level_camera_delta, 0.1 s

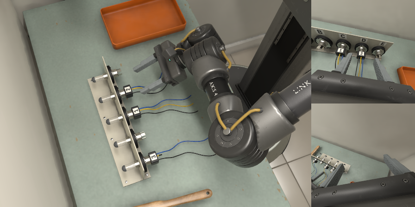R -239 664 691, -42 73 -54, -80 -3 59, 110. L -8 917 486, -80 56 -24, -29 0 96, 60. Camera 1016, 3 91 41, 100 -3 0

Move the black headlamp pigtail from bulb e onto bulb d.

R500500500 L517463507500507501500
